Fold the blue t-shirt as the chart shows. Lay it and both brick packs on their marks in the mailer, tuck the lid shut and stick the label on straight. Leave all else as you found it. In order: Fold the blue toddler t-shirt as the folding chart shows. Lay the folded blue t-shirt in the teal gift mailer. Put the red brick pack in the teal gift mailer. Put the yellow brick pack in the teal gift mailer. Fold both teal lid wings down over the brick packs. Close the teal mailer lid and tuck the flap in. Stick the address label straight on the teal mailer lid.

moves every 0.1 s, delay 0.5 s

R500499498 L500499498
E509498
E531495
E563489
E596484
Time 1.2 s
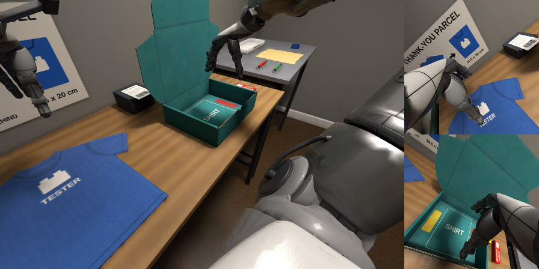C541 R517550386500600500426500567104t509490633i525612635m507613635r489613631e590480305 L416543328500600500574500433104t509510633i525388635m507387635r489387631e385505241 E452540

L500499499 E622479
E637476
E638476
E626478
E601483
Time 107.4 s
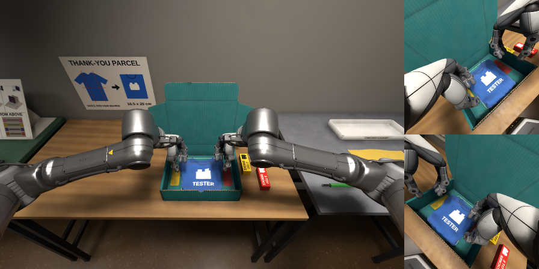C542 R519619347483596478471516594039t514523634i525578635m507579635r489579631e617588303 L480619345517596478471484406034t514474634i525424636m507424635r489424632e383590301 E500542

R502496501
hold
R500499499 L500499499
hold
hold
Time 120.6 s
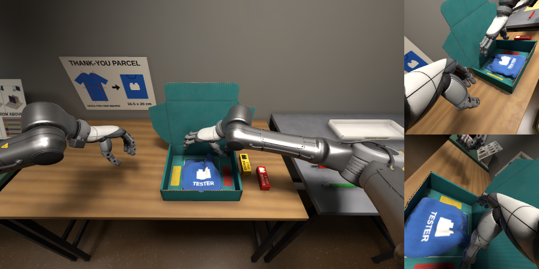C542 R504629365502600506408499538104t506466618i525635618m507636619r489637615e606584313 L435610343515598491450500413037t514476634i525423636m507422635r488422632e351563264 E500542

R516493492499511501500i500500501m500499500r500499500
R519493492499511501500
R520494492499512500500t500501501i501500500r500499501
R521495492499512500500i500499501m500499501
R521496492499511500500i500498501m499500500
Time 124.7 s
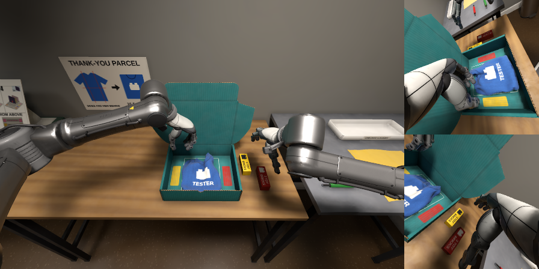C542 R557618352510600502481500598104t507479629i525625626m506627625r489629621e637580285 L482619363474597496410474465037t514476634i525423636m507422635r488422632e397574318 E500542

R505501499500504498500t500498498i500499501m500498501r500498501 L514514505502506503500
R504502499500504497500t499500500i500499501m500499501 L512515502501504502500
R503502499500503497500t499494497i500501501m500498503r500498501 L510516501501502501500
R502503499501503497500 L508518500
R501503499501503498500t500499499i500499501 L506518499
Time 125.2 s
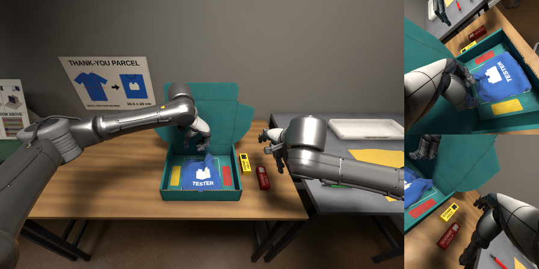C542 R563618352514599502490500599104t508480628i525626626m506627626r489626624e637579285 L493625369464593504409465480037t514476634i525423636m507422635r488422632e412574324 E500542

R501504499500503498500t500502500i500497501 L504518499
R501503499500502498500t500499500i500499501 L503516498
R500502499t500499500 L501512498
R499501499500501499500t500499500 L500507499
R499500499
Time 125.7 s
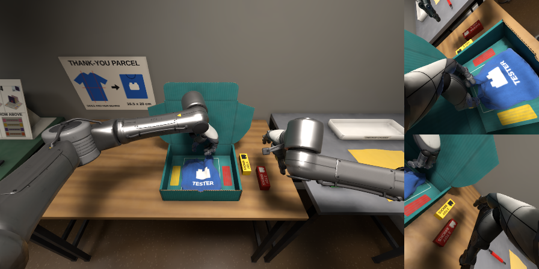C542 R565620352519598501497499600104t508480627i525624628m506624629r489624625e636581285 L499635371461592507409462484037t514476634i525423636m507422635r488422632e419579325 E500542

L499500499
hold
hold
hold
hold
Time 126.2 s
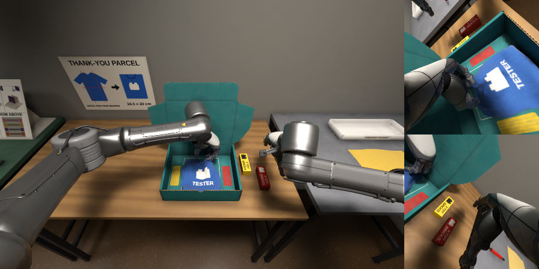C542 R566622352521598501500499600104t508480628i525623629m506623629r489624625e635582286 L501642371461592507409462484037t514476634i525423636m507422635r488422632e420582324 E500542

R498499498 L498499499
R497499498 L497499499
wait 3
L500500499
L500502499
L500504499
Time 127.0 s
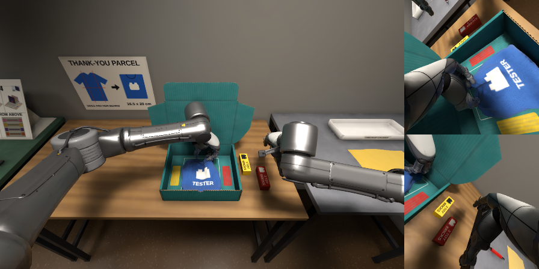C542 R565622352521598501500500600104t508480628i525623629m506623629r489624625e634582286 L500642371461592507409462484037t514476634i525423636m507422635r488422632e420582324 E500542

L501505499
L502506499e505500501
L503506498
L504506498
L504506499
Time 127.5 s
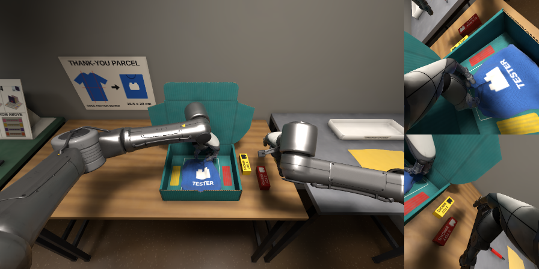C542 R566622352521598500500500600104t508480628i525623629m506623629r489624625e635582286 L501643371461592507409462484037t514476634i525423636m507422635r488422632e420583324 E500542

L504505499
L504505499
L505504499
L506504498
L506503498
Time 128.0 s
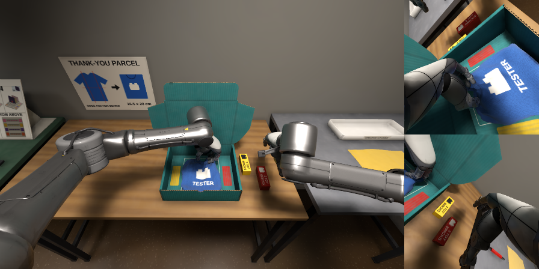C542 R566622352521598500500500600104t508480628i525623629m506623629r489624625e634582286 L503647371461592507409462484037t514476634i525423636m507422635r488422632e423584324 E500542

L506502499
L506501499
L506501499i500498500
L504501499
L502500499i500496501
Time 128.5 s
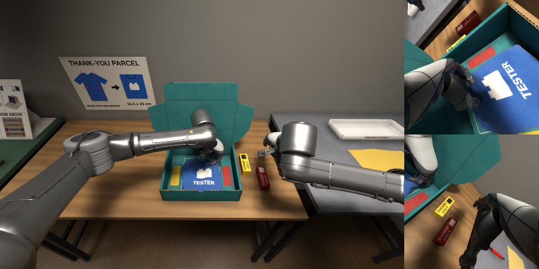C542 R565622352521598500500500600104t508480628i525623629m506623629r489624625e634582286 L506650371461592507409462484036t514476634i525424635m507422635r488422632e426585324 E500542

L501500499
Li500495501
hold
Li500494501
hold
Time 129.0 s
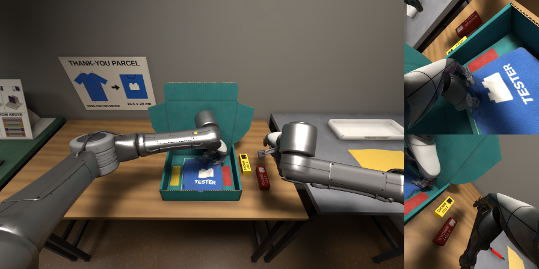C542 R565622352521598500500500600104t508480628i525623629m506623629r489624625e634582286 L509651371461592507409462484036t514476634i525425635m507422635r488422632e429586324 E500542

hold
Li501494500
L498499499
L496500499i501494500
L495500499
L494499499
L494496499
L495493499i500498501
L497491498
L497490498i500501501
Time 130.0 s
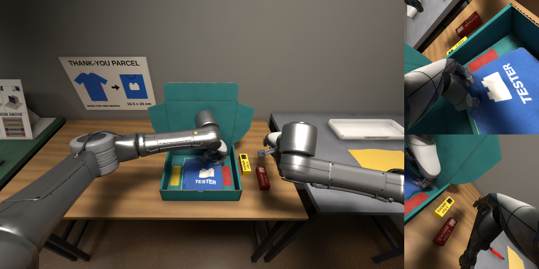C542 R565622352521598500500500600104t508480628i525623629m506623629r489624625e634582286 L509650371461592507409463484037t514476634i525422635m507422635r488422632e428586324 E500542

L497490498i500503500
L497491498i500504500
L498491498i500503499
L498490498
L497490498
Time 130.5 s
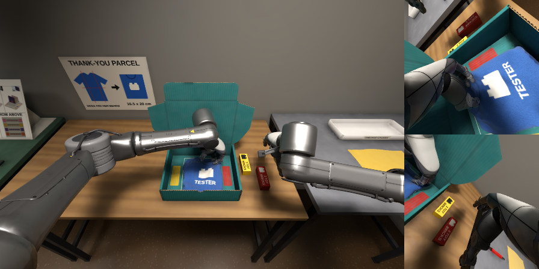C542 R565622352521598500500500600104t508480628i525623629m506623629r489624625e634582286 L507648370461592507409463484039t514476634i525418636m507422635r488422632e426584324 E500542

L497491498
L498492498
L498493498
L498494498
L498496498
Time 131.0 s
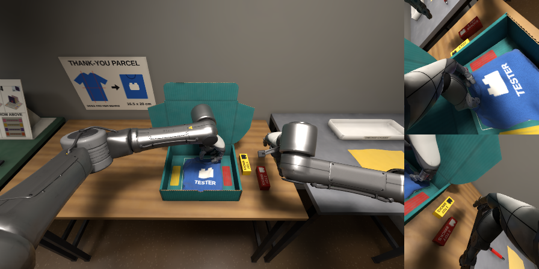C542 R565622352521598500500500600104t508480628i525623629m506623629r489624625e634582286 L506643370461592507409463484037t514476634i525422635m507422635r488422632e424582325 E500542

hold
hold
L499499499
hold
L499498499
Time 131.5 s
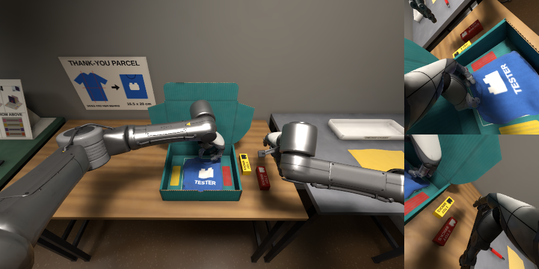C542 R565622352521598500500500600104t508480628i525623629m506623629r489624625e634582286 L505639369461592507409463484037t514476634i525422635m507422635r488422632e423581325 E500542

L497495498500499499500
L494492497500498498500
L490488495499496497500
L488484494499495495500
L485481494499494494500
L483479493499493494500
L481480492499492495500
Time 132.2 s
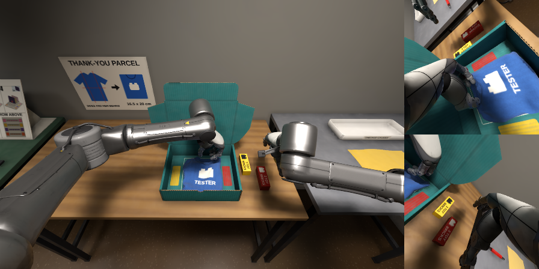C542 R565622352521598500500500600104t508480628i525623629m506623629r489624625e634582286 L504638369462592507408464482037t514476634i525422635m507422635r488422632e421580325 E500542

L481482493500493495500
L481484493500493495500
L479486492499493495500
L479488492499494495500
L479489493500494495500
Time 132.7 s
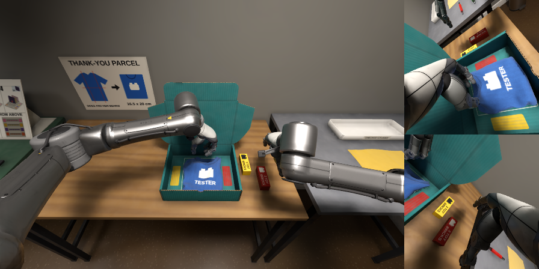C542 R566622352521598500500500600104t508480628i525623629m506623629r489624625e635582286 L497628365471596501408473472037t514476634i525422635m507422635r488422632e409579321 E500542

L478491493500494496500
L477491493500494496500
L477491492500494496500
L477491492500495496500
L476492492500495496500e476495483
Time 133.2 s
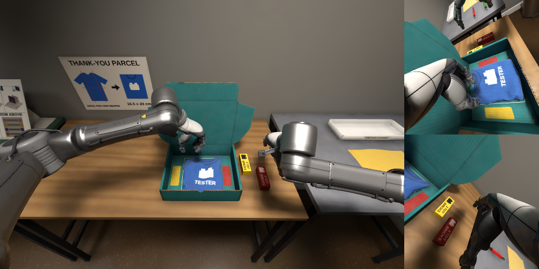C542 R566622352521598500500500600104t508480628i525623629m506623629r489624625e635582286 L486621362481598498410482460037t514476634i525422635m507422635r488422632e395579315 E500542

L476493492501495497500
L475493492501495497500
L474494492500495497500
L474494492500495497500
L474495492501495497500
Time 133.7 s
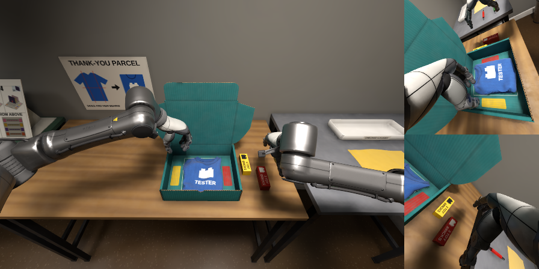C542 R566622352521598500500500600104t508480628i525623629m506623629r489624625e635582286 L474616358489599498414489451037t514476634i525422635m507422635r488422632e381577306 E500542

L473496492501495497500
L473497492501495497500
L475497493501496498500
L479498494500497499500
L484499495500497499500
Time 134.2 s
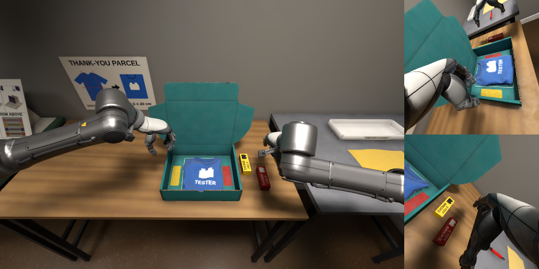C542 R566622352521598500500500600104t508480628i525623629m506623629r489624625e635582287 L461613354495600499418496442037t514476634i525422635m507422635r488422632e369575293 E500542

L489499496
L494499497
hold
hold
hold
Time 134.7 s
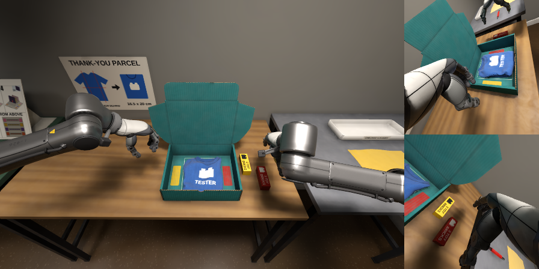C542 R566622352521598500500500600104t508480628i525623629m506623629r489624625e635582287 L448612351500600500423500436037t514476634i525422635m507422635r488422632e360571282 E500542

hold
hold
L501500499
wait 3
R499503499
R498507499500501500500
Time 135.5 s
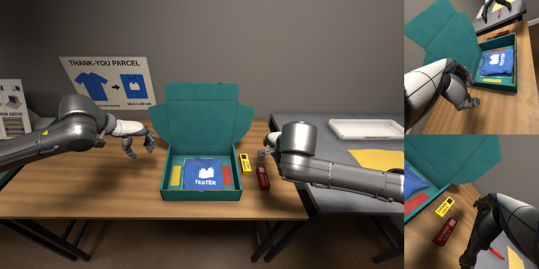C542 R566622352521598500500500600104t508480628i525623629m506623629r489624625e635582287 L447612351500600500423500436037t514476634i525422635m507422635r488422632e359570280 E500542

R496511499
R495514499500501500500
R494518499500501500500
R495521499500501500500
R495523499500501500500
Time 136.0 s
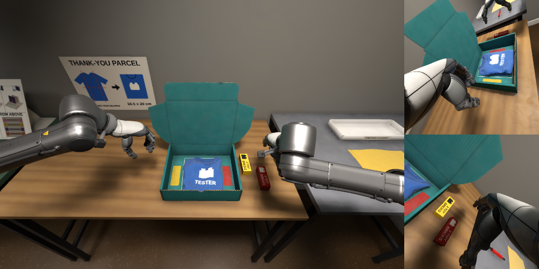C542 R565624352521598500501500600104t508480628i525623629m506623629r489624625e634584287 L447612351500600500423500436037t514476634i525422635m507422635r488422632e359571280 E500542

R496523498 L501499499
R497523498501501500500e496511497
R499522499
R500522499
R500522499
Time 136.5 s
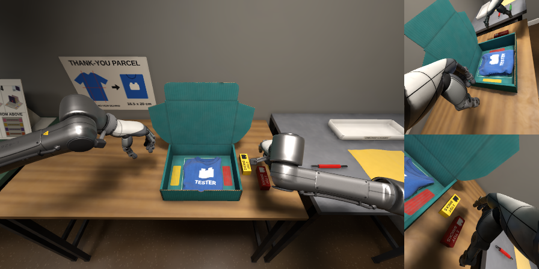C542 R562634352521598499503500600104t508480628i525622629m506623629r489624625e631591287 L447612351500600500423500436037t514476634i525422635m507422635r488422632e359570280 E500542

R500521499
R501517499
R500513499
R500509499
R500504499
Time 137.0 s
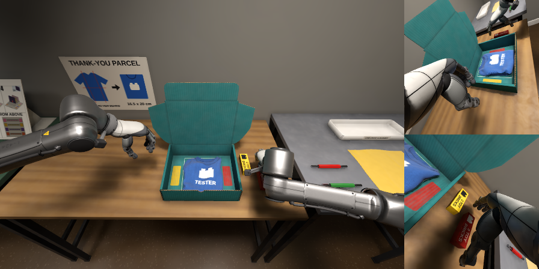C542 R561647352521598500503500600104t508480628i525622629m506623629r489624625e629597284 L447612351500600500423500436037t514476634i525422635m507422635r488422632e359571281 E500542

hold
hold
hold
hold
R501499499
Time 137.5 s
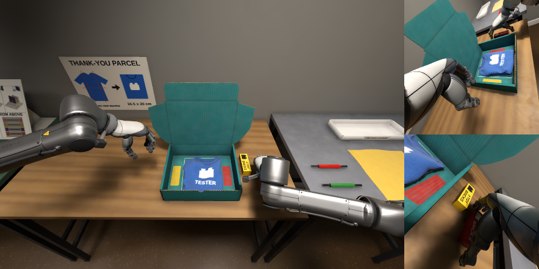C542 R562654352521598500503500600104t508480628i525622629m506623629r489624625e628601282 L447612351500600500423500436037t514476634i525422635m507422635r488422632e359571281 E500542

R502499499
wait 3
Rt500503501i500497501m500497502r500497502
Rt500505501m500499500
Rt500502501i500498501m500499500r500500501
Ri500501500r500499501
Rt500503501i500499501m500498501
Rt500508502i500496501m500497501
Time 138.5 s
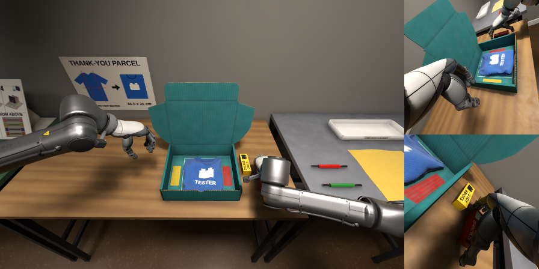C542 R562654352521598500504499600104t508481628i525622629m506623630r489623625e628600282 L447612351500600500423500436037t514476634i525422635m507422635r488422632e359571281 E500542

Rt500501501i500497502m500498502r499496502
Rt500500501i500498502m500497503
Rt499499500i501500500m500501500
Rt500498500i500498501m500499501
Rt500502502i500496502m500497502r500497502
Rt500501500i500499500m500499500
Rt500508502i500495502m500497501
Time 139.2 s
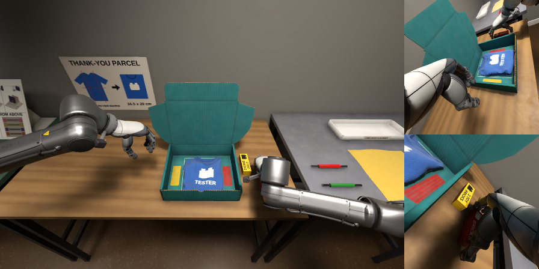C542 R562654352521598500504499600104t508487630i524618632m506619631r489619628e628601282 L447612351500600500423500436037t514476634i525422635m507422635r488422632e359571281 E500542

Rt500513503i500493503m500495501
Rt500509503m500495502r500497500
Rt499496500i500501500m500499501
Rt499496499i500501499m500498501
Rt499497499i500499500m500501500
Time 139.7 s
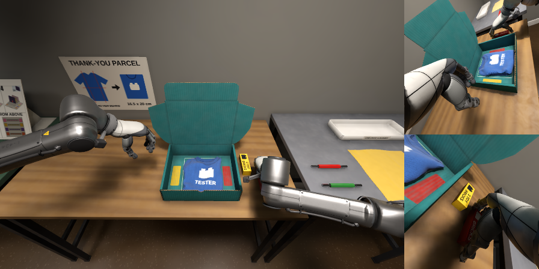C542 R562654352521598500503499600104t508487632i525614633m506617633r488615631e628601282 L447612351500600500423500436037t514476634i525422635m507422635r488422632e359571281 E500542

Rt500508502i500492501m500496501r500497500
Rt500503500i500498500m500499500
Rt501504500i500497499m500495500r500495500
Rt500499500i500502500m500499500r500498501
Rt500504502i500498501m500498501r500498501
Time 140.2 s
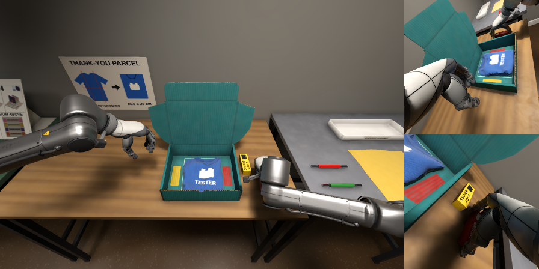C542 R562654352521598500503499600104t509491633i525610635m506612635r488612631e628600282 L447612351500600500423500436037t514476634i525422635m507422635r488422632e359571281 E500542

Rt500510502i500496501r500498501
Rt500512502i500494501m500497501r500498500
Rt500511501m500496500
Rt499507501m500494500r501496501
Rt499506501
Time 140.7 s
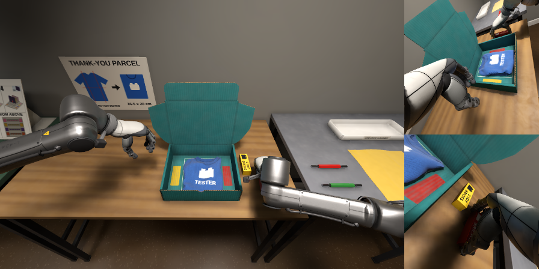C542 R562654352521598500503499600098t509494634i525607636m506610635r488608631e628601282 L447612351500600500423500436037t514476634i525422635m507422635r488422632e359571281 E500542

Rt499507501i500499500
R500497499t499508501
R500494499t499508501r500497500
R500489499t499508501
R500484499t498508501
R500481499t498508501r500496501e503489507
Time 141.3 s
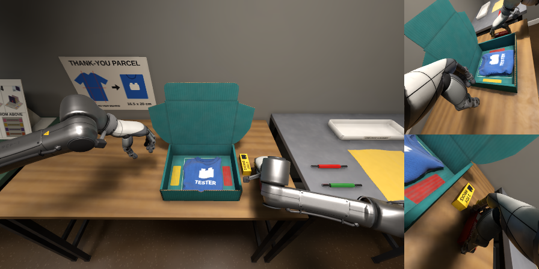C542 R562654352521598500504499600092t510497635i525601637m506610635r489609631e628600282 L447612351500600500423500436037t514476634i525422635m507422635r488422632e359571280 E500542

R500478500t498507501
R500476500t498507501
R499475499t498508501
R495475499t498508501r501497500
R492473501500499500500t498508501
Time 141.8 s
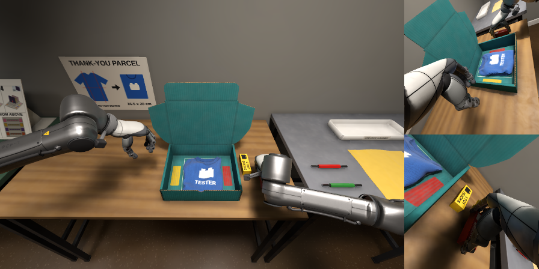C542 R562649352521598500504499600091t510498635i525600637m506610635r488609631e629597284 L447612351500600500423500436037t514476634i525422635m507422635r488422632e359571281 E500542

R489475501t498508501
R486479502499499500500t498508501r500496501
R485486502t497508501e490495516
R485492502500499500500t497508501
R483495502t497508500m501495500
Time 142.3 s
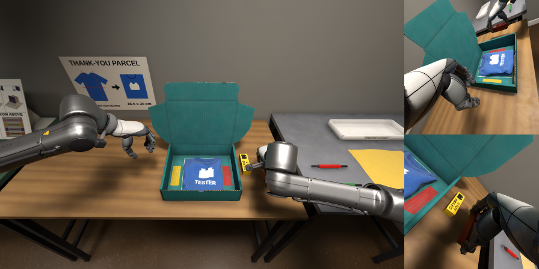C542 R560636352521598500503499600092t510497635i525600637m506610635r488609631e629592288 L447612351500600500423500436037t514476634i525422635m507422635r488422632e359571281 E500542

R480496503t497508500
R477497503500499500500t497508501
R475498503t497509501i500498500m500494501
R475498503t497509501
R475498503t497509501
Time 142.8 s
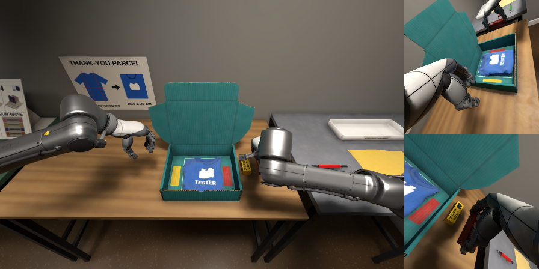C542 R553628353521598500501500600092t510497635i525600637m506610635r488609631e623591296 L447612351500600500423500436037t514476634i525422635m507422635r488422632e359571280 E500542

R476499502t497509500e479502515
R477501502t497509500
R479503501t497509501
R481503501t497509501m500494500r501497500
R485504500501499501500t497510501
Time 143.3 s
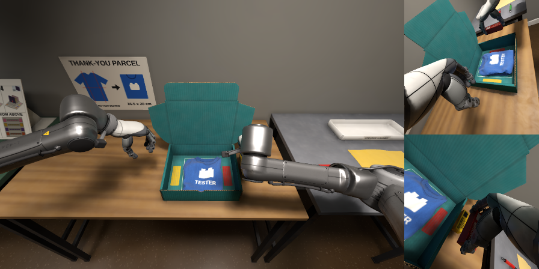C542 R540627356521598500501500600090t510498634i525599637m506610636r488609631e611595304 L447612351500600500423500436037t514476634i525422635m507422635r488422632e359571280 E500542

R490503499t497510501
R494502499t497510501r500496501
R498500499500500500500t496510501
Rt496510501
Rt496510501
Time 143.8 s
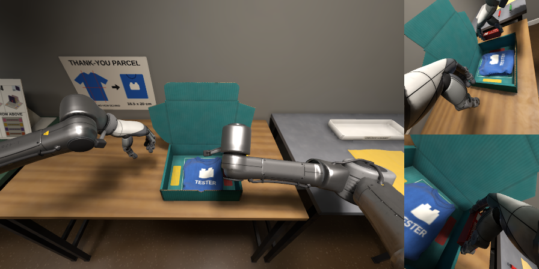C542 R528628357521598500500500600090t510497634i525598637m506609635r489608631e601597310 L447612351500600500423500436037t514476634i525422635m507422635r488422632e359571280 E500542

Rt496510501r501497501
Rt496510501
Rt496510501
R502499499t496510500m501493500r500498500
Rt496510500
Rt496510501
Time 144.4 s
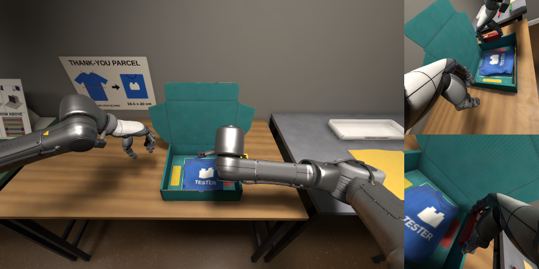C542 R525629357521598500500500600090t510498634i525598637m506609635r489608632e600597310 L447612351500600500423500436037t514476634i525422635m507422635r488422632e359571280 E500542

Rt496510501r500497501
Rt496510501
R501500499t496510501m500494501
R500502499t496510501
R500504499500499500500t496510501r501498500
R499507499500498500500t496510500m500493500
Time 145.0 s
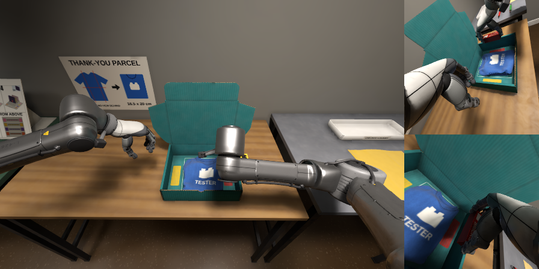C542 R525629357521598500500500600090t510498634i525598637m507609635r489609631e600597310 L447612351500600500423500436037t514476634i525422635m507422635r488422632e359571280 E500542

R499509498500497500500t496509500
R499512498500497500500t495509500r500497500
R499514499500497500500t495509501
R499514499t496510501i500499500
R500514499t496511501r500496501e501503497
